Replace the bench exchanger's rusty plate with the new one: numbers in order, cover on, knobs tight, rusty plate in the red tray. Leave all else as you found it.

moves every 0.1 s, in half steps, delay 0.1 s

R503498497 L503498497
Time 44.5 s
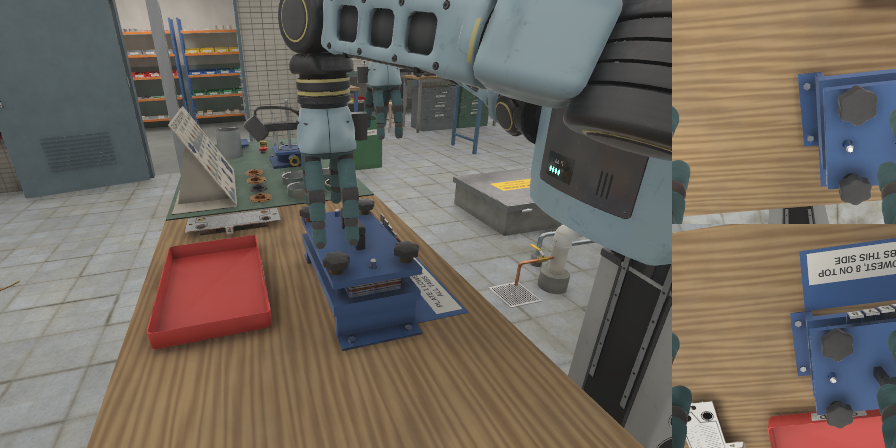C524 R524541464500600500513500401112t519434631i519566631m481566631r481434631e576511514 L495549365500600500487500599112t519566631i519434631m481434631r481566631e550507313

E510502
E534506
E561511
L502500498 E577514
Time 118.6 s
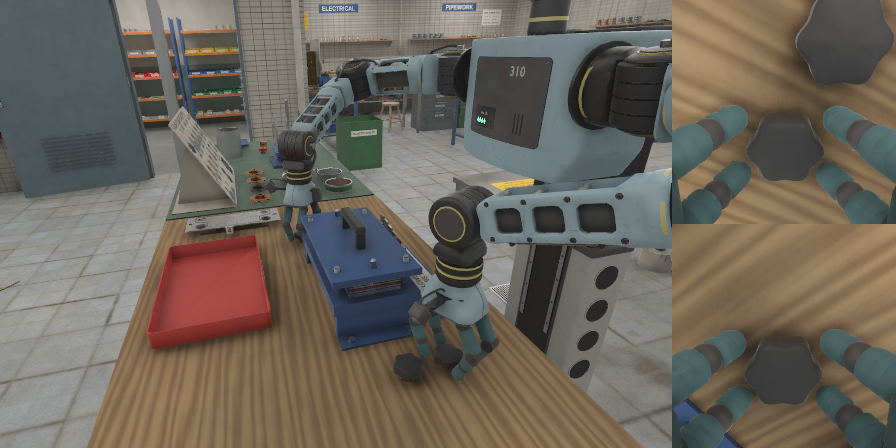C524 R476605470500600500535500594043t519470631i519529631m481529631r481471631e514521530 L537605361500600500436500577043t519530630i519471630m481471630r481529630e590523312

hold
hold
R502480501 L500480500500502500500t500496500i500504500m500504500r500496500
R502458501500494500500t500494500i500506500m500505500r500494500 L500456500500506500500t500493499i500511498m500510498r500489498
R502434501500470500500t500482500i500518500m500517500r500482500 L502418501500526500500t500497500i500504500m500504500r500496500
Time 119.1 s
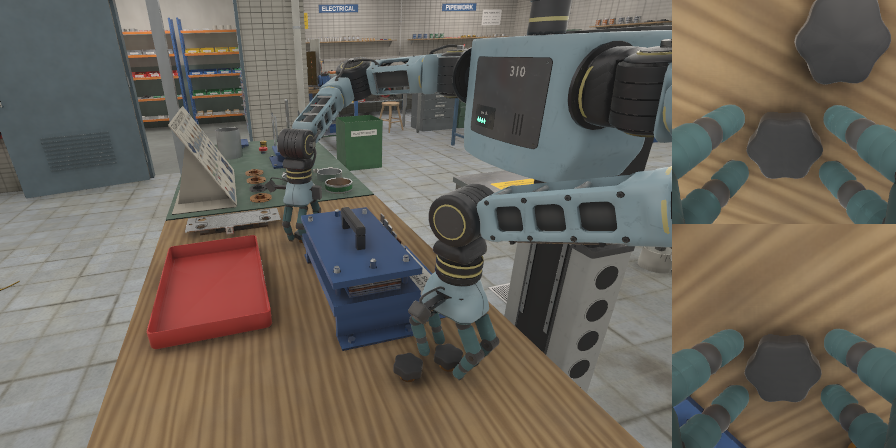C524 R476604470500600500535500594044t519470631i519530631m481530631r481470631e514521530 L537604361500600500437500578041t519528631i519471631m481471631r481529631e590523312

R502418501500440500500t500471500i500529500m500529500r500471500 L502388501500550500500t500491498i500514497m500513497r500487497
R501412502500408500500 L501364502500572500500t500501501i500498501m500498501r500502501
R504410501500388500500m500516499 L498352508500586500500e508458500
R501412502500378500500 L487352526499600498500t500504501e477454502
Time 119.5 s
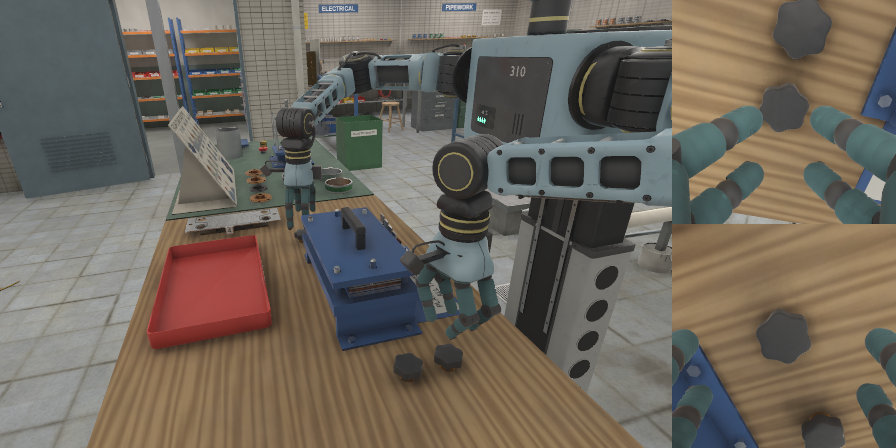C524 R476591470500600500501500600097t519443631i519556632m481556632r481445632e516517533 L537586361499600500460500592028t519523631i519479630m481479630r481521630e593519311

R502414501500374500500 L473364549499610498500e437450512
R502416501501372498500 L455394579499614498500i500498500e396456525
R503418503501372498500 L437426606501612498500e367462542
R513426507500372500500 L428458626501606498500e349468562
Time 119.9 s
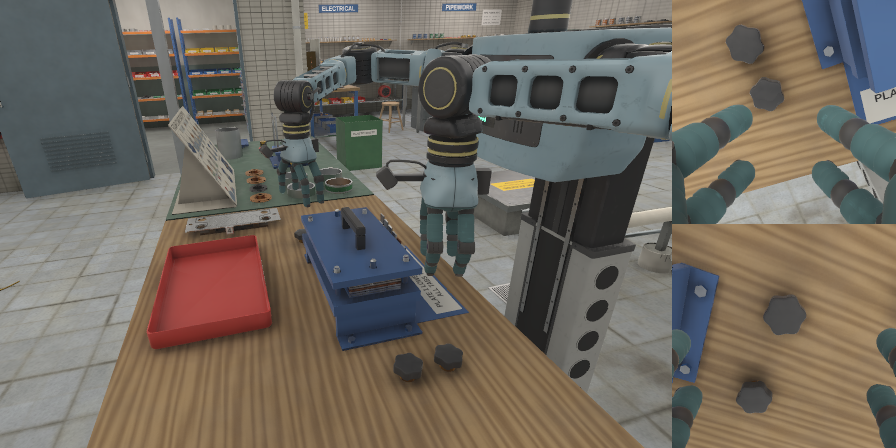C524 R476578470500600500436500577102t519441631i519559631m481559631r481441631e517512534 L532566369500600500518500598035t519526631i519474631m481474631r481525631e586512313

R524440512500372500500 L423480635500600500500e349476580
R541460519500374500500 L422492639502594501500e357484595
R552476524500382500500 L422498641502592501500
R552488524501402498500 L420500640502592501500
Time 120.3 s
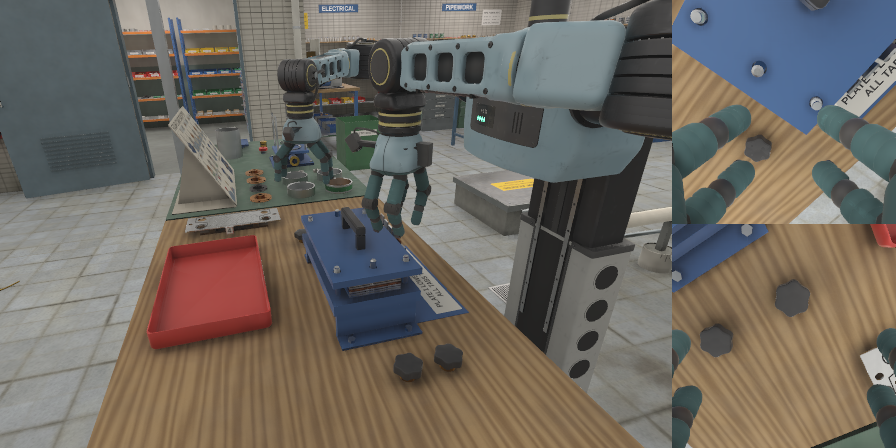C524 R480568472500600500401500517103t519441631i519559631m481559631r481441631e520509537 L519562390501600499568500574036t519526631i519474631m481474631r481525631e562507324

R542494519501426498500 L423504635501590502500
R528498511501454498500 L435526613501576502500
L453550585501556502500
L473560549501534502500
